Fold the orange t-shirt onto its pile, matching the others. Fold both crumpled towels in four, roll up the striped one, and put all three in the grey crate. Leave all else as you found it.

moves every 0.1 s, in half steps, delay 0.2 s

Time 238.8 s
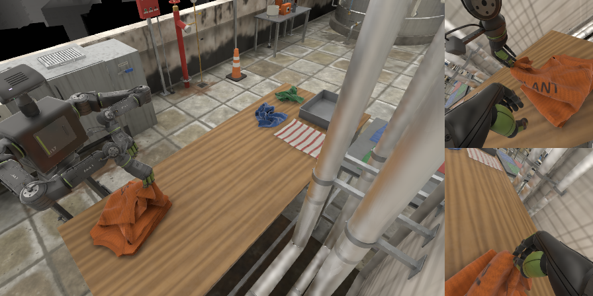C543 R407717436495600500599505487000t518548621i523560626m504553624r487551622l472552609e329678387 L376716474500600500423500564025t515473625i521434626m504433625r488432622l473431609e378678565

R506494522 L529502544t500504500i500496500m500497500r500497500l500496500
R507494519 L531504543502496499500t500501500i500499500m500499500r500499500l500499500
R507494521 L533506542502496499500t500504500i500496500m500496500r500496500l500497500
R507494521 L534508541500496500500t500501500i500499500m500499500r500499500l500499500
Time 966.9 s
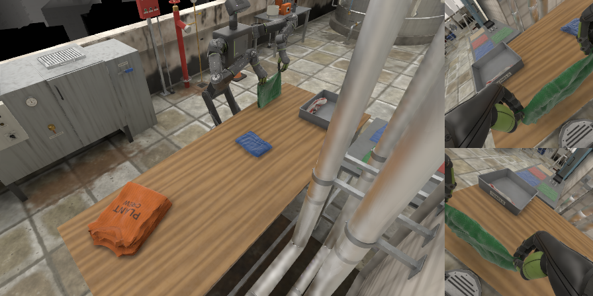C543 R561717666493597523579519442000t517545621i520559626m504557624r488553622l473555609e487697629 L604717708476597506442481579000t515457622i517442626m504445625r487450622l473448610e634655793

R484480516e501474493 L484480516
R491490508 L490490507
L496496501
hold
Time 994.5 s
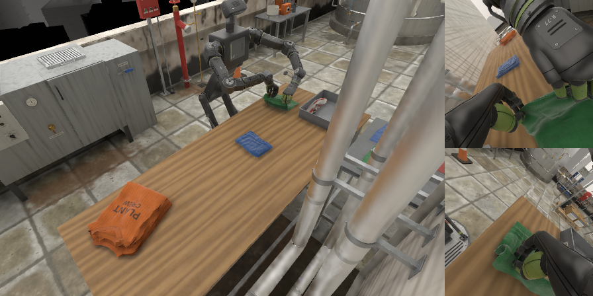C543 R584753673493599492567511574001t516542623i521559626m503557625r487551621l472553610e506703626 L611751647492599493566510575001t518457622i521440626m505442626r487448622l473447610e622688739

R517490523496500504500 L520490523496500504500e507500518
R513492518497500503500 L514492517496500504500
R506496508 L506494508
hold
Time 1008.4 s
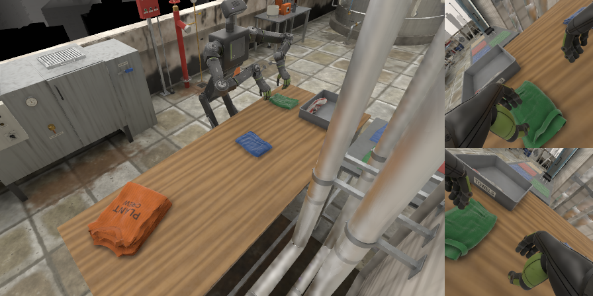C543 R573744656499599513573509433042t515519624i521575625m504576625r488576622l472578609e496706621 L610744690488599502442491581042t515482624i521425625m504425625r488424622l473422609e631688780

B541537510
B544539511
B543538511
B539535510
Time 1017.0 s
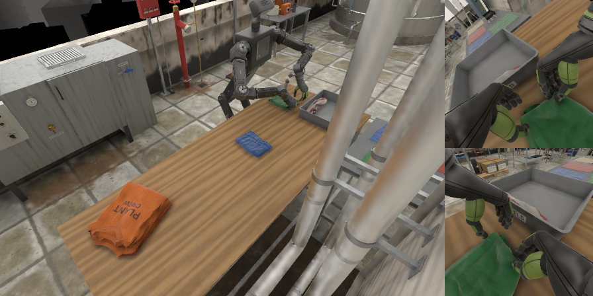C543 R621766658499582557593522470002t517542623i522559625m504559625r488553622l473555609e525714620 L640762672481598508438482577045t515483624i521423625m504423625r487423622l473420609e667702756

L493520495499504499500m500499500
R499500501 L493520495
L495520497
R499500501 L497520500t501499500i500501500m500501500r500502500l500501500
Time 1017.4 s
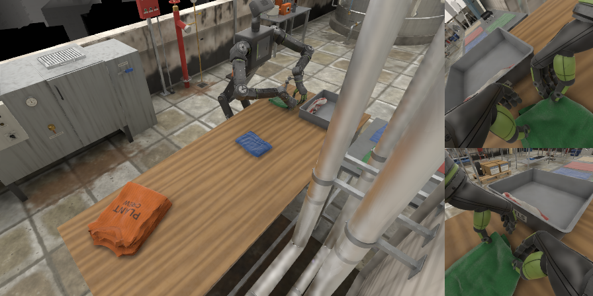C543 R621766658499581559593522472002t517542623i522559625m504558625r488553622l473555609e524714620 L639767670482598508440483578048t515485624i521422625m504421625r487421622l473419609e666705754

L500516503t501494500i500503500m500502500
L500510503t500496500i500504500m500504500r500504500l500503500
L498504504497500500500t501490498i500505499m500503499r500506500l500506500
L496502504t500497500i500503500m500504500r500504500l500504500
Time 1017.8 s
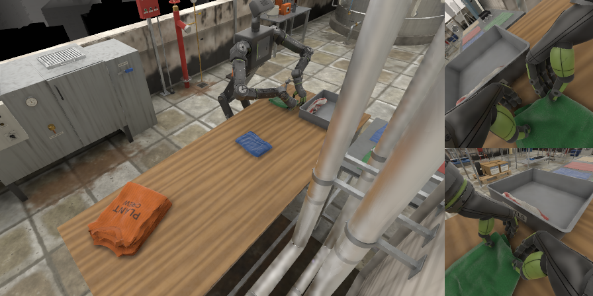C543 R621767658499581559593522472002t517542623i522559625m504558625r488553622l473555609e524714620 L638771670482598508440483578046t515484624i521423625m504422625r487422622l473420609e665707754

L497500505500500500500t500492499i500504500m500502500r500505500l500505500
L497500503501500501500t500498500m500504500r500502500l500502500
L497500503503500503500t500491498i500505499r500504500l500505500
L496500504503500503500t502480495i500510498m500506499r500504500
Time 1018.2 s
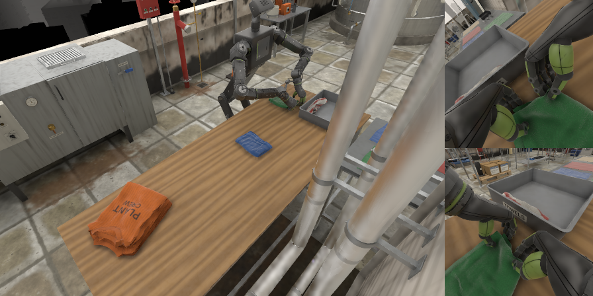C543 R621767658499581559593522472002t517542623i522559625m504558625r488553622l473555609e524714620 L638771670482598507440483578034t515477624i521429625m504427625r487429622l473426609e665707755

L497498505503500503500t503470490i500515496m500508497l500504500
R500498503 L498498504503500503500i499513497m500508498r500504500l500503500
L498500504505500503500t501485495m500506499r500504500l500504500e502492493
L497500505505500503500i499510497m500505499r500505500l500504500e502492493
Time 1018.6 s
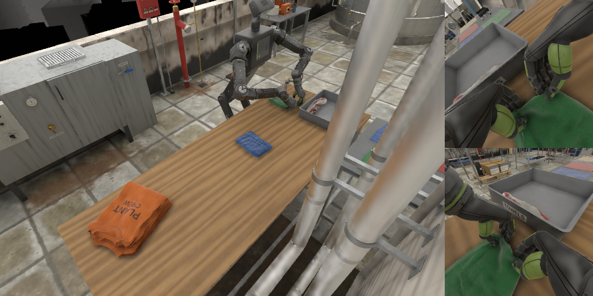C543 R621767658499581559593522472002t517542623i522559625m504558625r488553622l473555609e524714620 L637771671479597509441480578008t517459620i521438623m504434623r488433622l473431609e665707755

L497500505504500504500i500511497m500505499r500504500l500505500e502496496
L496500504505500506500m500506499r500504500
L496500504505500506500t501488496l500503500
L496500504505500506500t501485494i500513496m500506498l500502500
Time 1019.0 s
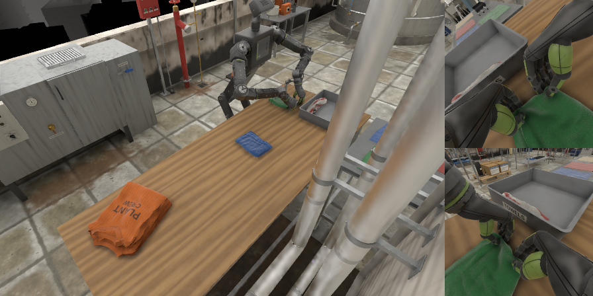C543 R621767658499581559593522472002t517542623i522559625m504558625r488553622l473555609e524714620 L637771672476596513441475577007t516459620i521438624m504436624r488439622l473437609e665705753

L496500504507500507500t502483493i500514496m500507498r500502500l500502500
L496500504509500508500t502482492
L497502505511500509500t502481492i499515495m501508498l500502500
L498502504512500511500t502480491i499515495r500502499
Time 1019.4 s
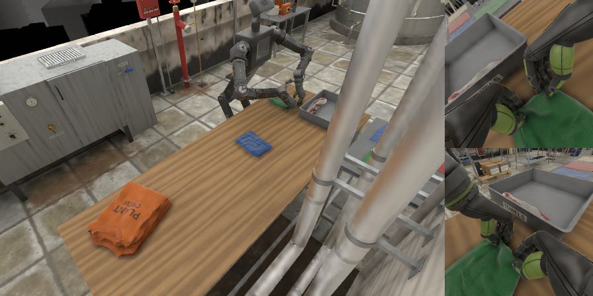C543 R621767658499581559593522472002t517542623i522559625m504558625r488553622l473555609e524714620 L636771672472595517442469576006t517459621i521439624m504438624r488441622l473439609e665705753

L498500504511500512500t502479490i499516494m501508497l500502500
L497500503509500510500m500509497r500502500
hold
Lt502478490l500501500
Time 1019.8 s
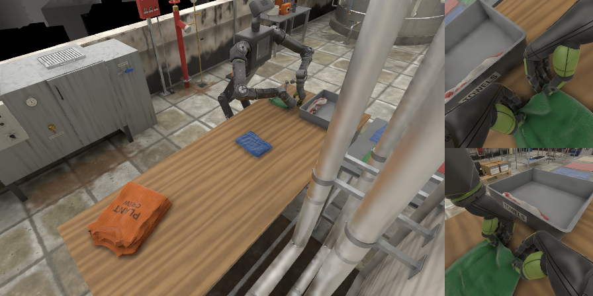C543 R621767658499581559593522472002t517542623i522559625m504558625r488553622l473555609e524714620 L635772673464590525446458572005t517459622i522440625m505439625r487443621l473441609e665705750

Li498516494r500501500
hold
Li499517494l500501500
Lt502477490m501509497r500501500
L500498503
R500496503500498503500 L500494503500502503500t502476489r500502500l500501500
R500494503500498506500 L498488504498506507500i498518494m500510496
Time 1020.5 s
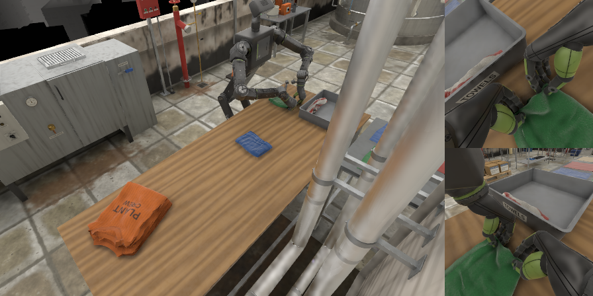C543 R621767658499581559593522472002t517542623i522559625m504558625r488553622l473555609e524714620 L635772673462589526446456572005t517460622i522440625m504440625r487445622l473443609e665705750

R498488504499500511500 L498482504497508511500l500501500
R497484505498500513500 L498476504495510512500i499518493m500510496l500501500
R498482507496498514500 L498472504494510511500t502474488i499518493m500510496r500502500l500501500
R497484505496498514500 L497472503494510511500l500501500
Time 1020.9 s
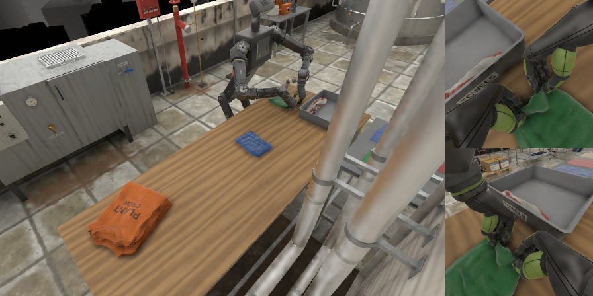C543 R621765659494581559592527472002t517542623i522559625m504558625r488553622l473555609e527713619 L635769673458587527452454575004t517460623i521441626m504441625r487446622l473444609e666704752

R497482505497498511500 L497472505494508511500l500501500
R497480505497498511500 L497472505495506510500i500519493m501510496l500501500
R497478505497498511500 L495472507495508510500
R497476505497498508500 L495472507494508508500t502473487l500501500e508486512
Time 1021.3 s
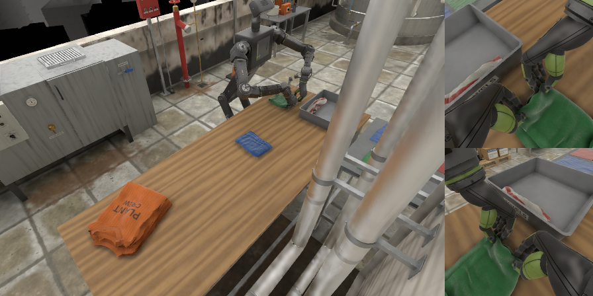C543 R620762660486582556590535473002t517542623i522559625m504558625r488553622l473555609e531710618 L634763674453585526461454580004t516460623i519440626m503441625r487448622l473446609e667702755

R497476508497498508500 L494474508494506508500r500501499
R497474508497498511500 L494474508494506508500
R495478507498500510500 L495478507495506507500i499519492
R496484504498500507500 L497484505497504505500
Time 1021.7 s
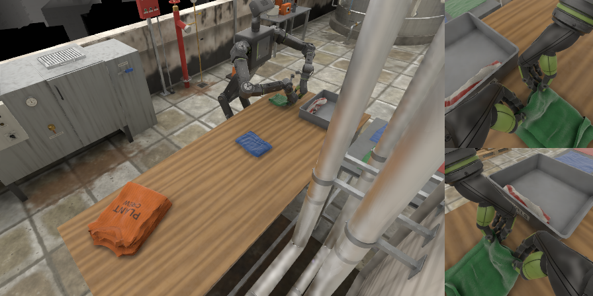C543 R619757661479582554587541473002t517542623i522559625m504558625r488553622l473555609e535708617 L633757675449583525468456584004t517460623i520441626m504442626r487448622l473447609e669700759

R497490503
L499496501
hold
hold
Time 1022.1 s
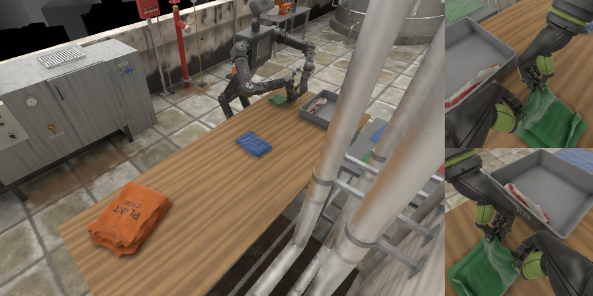C543 R619755661475581553585544472002t517541623i522559625m504558625r488553622l473555609e537706617 L633755676447582524472456585004t517460623i519441626m504442625r487449621l473447609e669700760

R494486508497500497500 L493486507499500499500
R488474513495500494500 L488474511496500496500
R485468513495500494500 L488468513495500494500
R487468512495500494500 L488468513495500494500
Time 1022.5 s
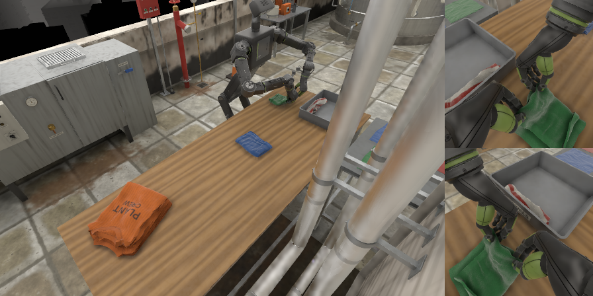C543 R618753662476582552586542472002t517542623i522559625m504558625r488553622l473555609e536706617 L632753676448582524471457586004t517460623i519441626m504442626r487449621l473447609e669699760

R488468513495500494500 L489468512495500494500
R489468512495500494500 L490468509495500494500
R491468511495500494500 L490466509493502495500
R491466511495500494500r500499500e499482493 L491466511493502495500
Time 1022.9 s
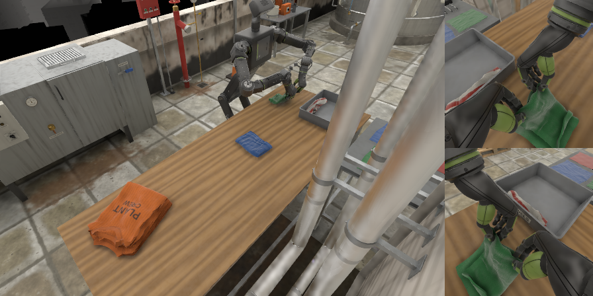C543 R615746665481586548588536470002t517542623i522559625m504558626r488553622l473555609e534704615 L630746679453586520469463588004t517460623i519441626m504442626r487448621l473447609e671696763

R490466509493500495500 L491468511493500493500
R490466509492500494500 L490468509493500493500
R491466511493498493500 L490466509495500494500
R492466509495498494500 L491468508495500494500
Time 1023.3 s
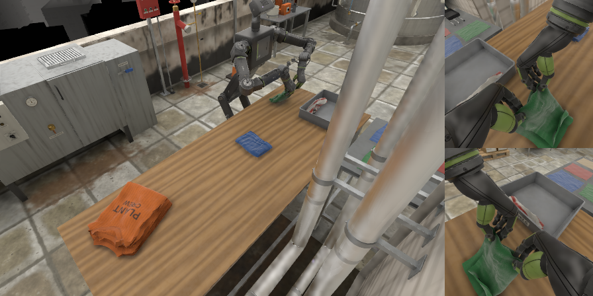C543 R613739666485589543590531468002t517542623i522559625m504558626r488552622l473555609e533700614 L628739681457589515468469590004t517460623i519441626m504442626r487448621l473447609e672693766

R494478505 L494480505496500496500
R497492503499500499500 L497492503
hold
hold
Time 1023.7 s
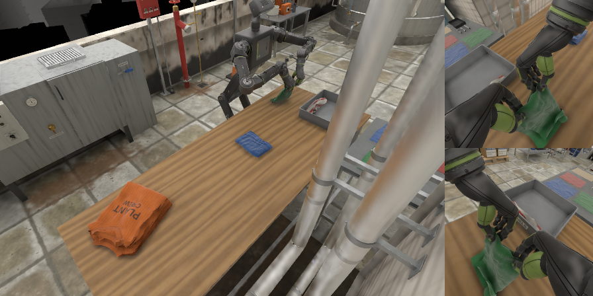C543 R613734667488591541591527468002t517542623i522559625m504558626r488552622l473555609e533699613 L627735681460591513467473590003t517460623i519440626m504442626r487448621l473447609e672692766

hold
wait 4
R500486500497500497500 L499484501496500498500
R500470500493500493500 L499470501492500494500
R500454500488500489500 L500456500489500488500
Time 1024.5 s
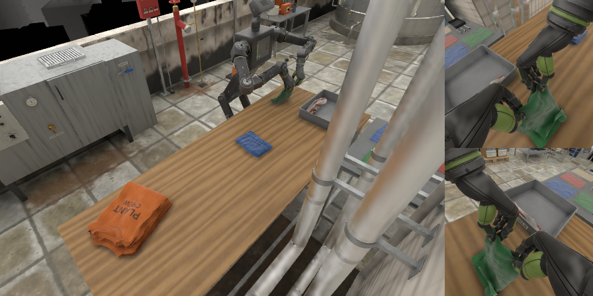C543 R613734667488591540591526468002t517542623i522559625m504558626r488552622l473555609e533698613 L627734681460591512467474591003t517460623i519440626m504442626r487448621l473447609e672691767

R501446499487500488500 L503446497488500487500m501510495
R504440496487500485500 L504440496485500486500
R506442495487500485500 L506442495485500486500e507468502
R509442492487500488500 L509444492488500487500
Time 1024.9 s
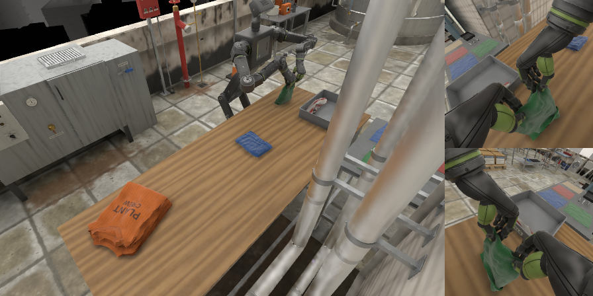C543 R614723666497595532593514465002t517542623i522559625m504558626r488552622l473555609e535694612 L628723680469595503465485593003t517459623i518440626m504442626r487448621l473447609e673687767

R512442492487500488500 L510444491488500487500
R515440490487500488500 L513442491487500488500
R518440490488500487500i499491497e516464497 L518440490487500488500
R522444489489500488500 L522444489487500488500
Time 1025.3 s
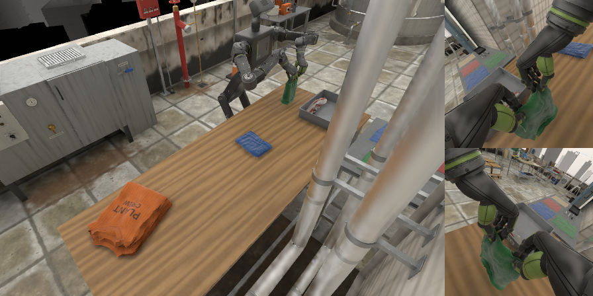C543 R616712664505597523593503465002t517542623i522560625m504558626r488552622l473555609e537689611 L631713678477597495464496593003t517459623i518440626m505442626r487448621l473447609e674682766

R525450486488500489500 L525450486489500488500
R526458485487500488500l500499500 L528458483489500488500
R528466483488500487500 L528466483488500489500
R532474482491500490500 L531474481488500489500
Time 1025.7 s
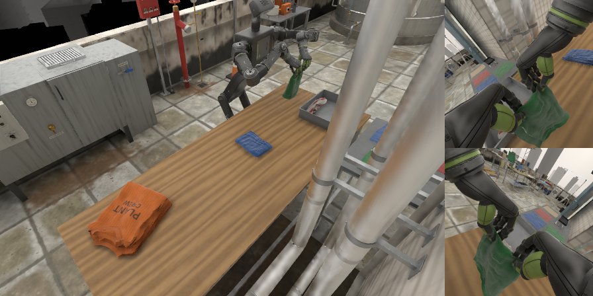C543 R623700660515598513593490465001t517543623i521560626m504558626r488552622l473555609e542681611 L637700674487598485465509593003t517459623i518440626m505441626r487448621l473447609e675676766

R535480479492500491500m501495498 L534478478491500492500
R538484477493500493500 L538482477493500493500
R540484473493500493500 L541484474493500493500
R544484471493500493500 L544486471492500494500
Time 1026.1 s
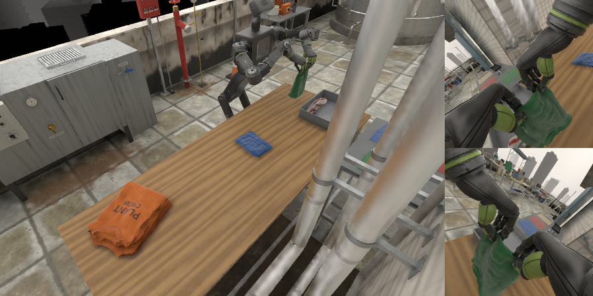C543 R631696655522597507592482466001t517543623i521560626m504558626r488552622l472554609e545680611 L646696669494598479466518592003t517458623i518439626m505441626r487448621l473447609e675675767

R546486470492500491500 L546488470492500494500e500498497
R547488472492500491500 L547488472492500491500
R549490470492500494500 L549488470492500491500
R549494470492500494500 L549492470492498494500
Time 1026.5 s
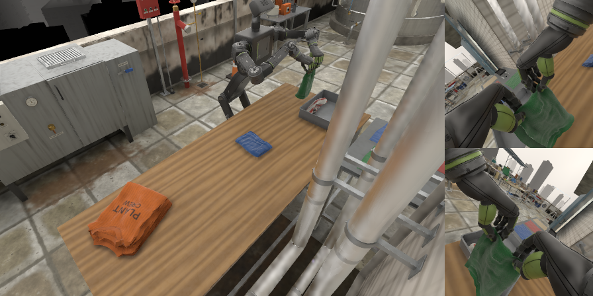C543 R641693649527596502591476467001t517543623i521560626m504558626r488552622l472554609e547680612 L655694663498597474467524591003t517458623i518439626m505441626r487448621l473447609e675675766

R546496470493500493500e515496505 L547494472492498494500
R544496471493502493500 L544496471493500493500
R546496473493502493500 L544498471493500493500
R547500474493500493500 L546498473493500493500
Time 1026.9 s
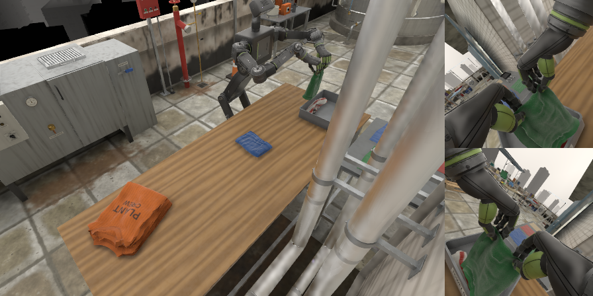C543 R653692641531595497590469468001t517543623i521560626m504558626r488552622l472554609e553679614 L668692655503595469468531590003t517458622i518439626m505441626r487448621l473447609e675676764

R547502474493500493500t500510496i499489496 L550500475493500495500
R548502473495500494500t500508497i499490497 L550502475493500495500m500511495
R548504473495500494500t500510496 L547504474495500494500
R547504474495500494500t500508497 L547504474495500494500e498498483
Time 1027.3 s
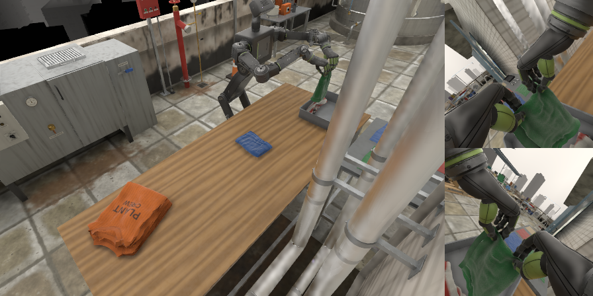C543 R665693635535593493588464470001t517543622i521560626m504558626r488552622l472554609e558680617 L679693649507593465470536588003t517458622i518439626m504441626r487448621l473447609e674678761

R547504474493500493500t500511495i499488496m500494497 L547504474495500494500
R547506474493500493500t500510496i500489496m500495497 L547504474492498494500
R544508474495500494500 L546508473492498494500
R543508473495500494500t501513495i499488496m500494497e527500519 L546510473495500494500
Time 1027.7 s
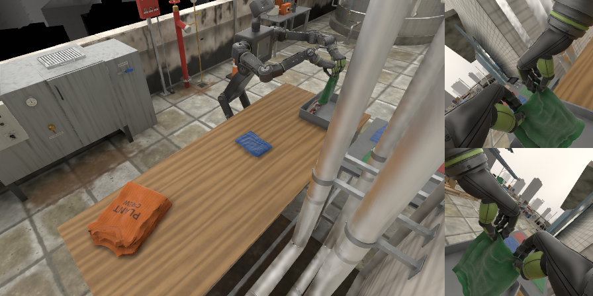C543 R676694629539591489587459472001t517543622i521560626m504558626r488552622l472554609e565681620 L690694643511591461471540587003t517458622i518439626m504441626r487448621l473447609e674678757

R541510471495502494500t501516493i499486495m500493497e527494519 L543508473495500494500
R539510471493502493500t500513495i499488496m501494498e529500520 L539508471495500494500
R534510469493500493500t501516493i499486495m501493497 L536512471495500494500
R532510469493500493500t501519491i499484494 L533512468493500493500
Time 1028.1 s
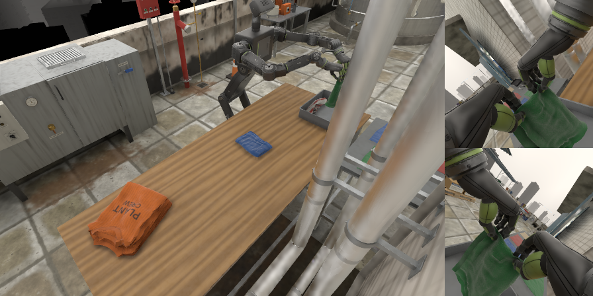C543 R685697623542590486585456472001t517543622i521560626m503558626r488552622l472554609e569680623 L699697638514590458472544585003t517457622i518439626m504441626r487448621l473447609e673679753

R529514469493500493500t500511495i499488496m500494497 L530514468491500492500
R529520469493500493500t500508497i499490497m500495498 L529520469491498492500
R527526468492500491500 L527526470492498491500
R527532470492500491500t500510496i499489496 L526530469492500491500
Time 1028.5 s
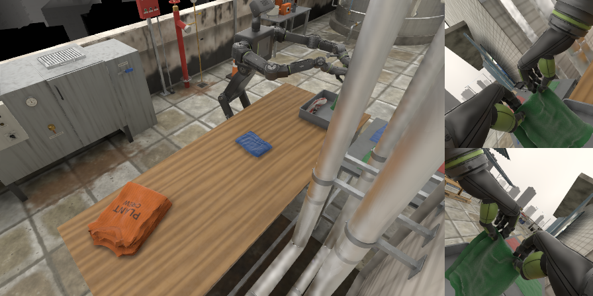C543 R693700616546587482583450475001t517543622i521560626m504558626r488552622l472554609e574682627 L708700630518587454475550583002t517457622i518439627m504441626r487448621l473447609e671681745

R526536472491500492500t500514495i499487496m501494497 L526534472491500492500
R524538473491500492500t500511496i500489496m501495497r500499500 L526538472491500492500
R523538474492500491500 L524538473492500491500
R517532480493502493500t500509496l500499500 L517532480493500493500
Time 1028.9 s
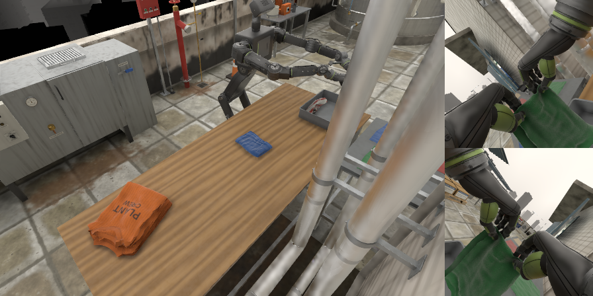C543 R701709608552582476580444479001t517544623i521560626m504558626r488552622l472554609e581685634 L716709622523582448478557579002t517457622i518438627m504441626r487448621l473447609e665687734

R509520486495502494500t500510496i499488496m500494497 L509524486495500494500
R500508494t499509497i499489497 L502510496
hold
hold
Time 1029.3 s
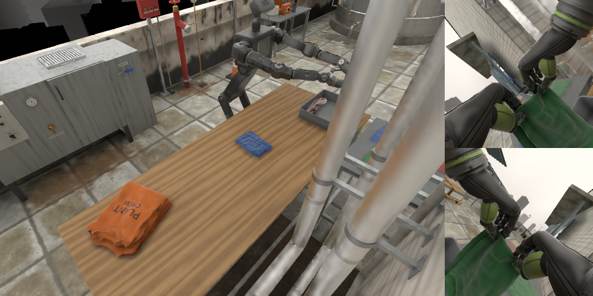C543 R705715604555579474578440480001t517544622i522560626m504558626r488551622l472553609e586686641 L719715618526579445480560577002t517457622i518438627m504441626r487448621l473447609e660689726

Ri499489496
hold
hold
hold
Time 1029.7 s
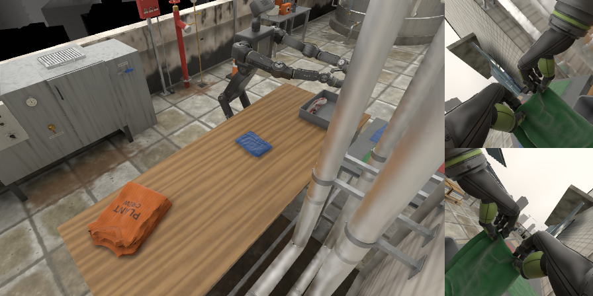C543 R705715604555579474577440480001t517543623i522560627m504558626r488551622l472553609e587685642 L719715618526579445480560577002t517457622i518438627m504441626r487448621l473447609e659690725

hold
hold
hold
hold
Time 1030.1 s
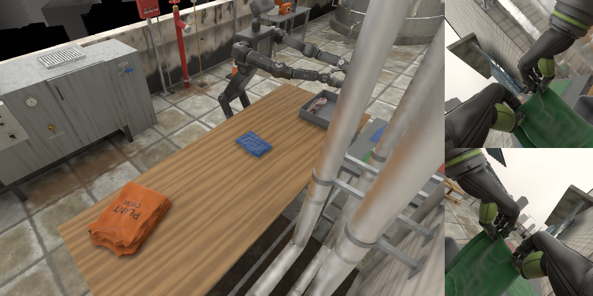C543 R705715604555579474577440480001t517543623i522560627m504558626r488551622l472553609e587685642 L719715618526579445480560577002t517457622i518438627m504441626r487448621l473447609e659690725

hold
hold
hold
hold
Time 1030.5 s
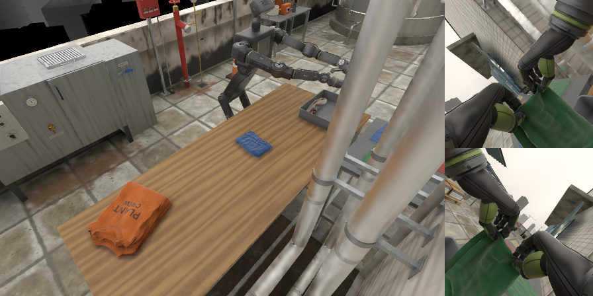C543 R705715604555579474577440480001t517543623i522560627m504558626r488551622l472553609e587685642 L719715618527579445481560577002t517457622i518438627m504441626r487448621l473447609e659690725

hold
hold
hold
hold
